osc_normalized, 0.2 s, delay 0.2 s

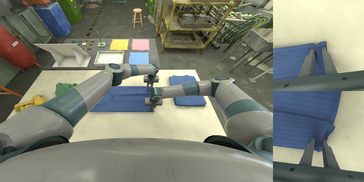R 416 -129 837, 0 -1 -100, 0 -100 1, 23. L 633 -131 837, 0 0 -100, 0 -100 0, 22. Base. Head 0 58. Camera 124 -2 1598, 53 0 -85, 0 -100 0

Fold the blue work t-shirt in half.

[0.000, 0.019, 0.002, 0.012, 0.000, 0.000, 0.85, -0.002, 0.019, 0.000, -0.008, -0.003, -0.001, 0.85, 0.000, 0.000, 0.000, 0.000, 0.000]
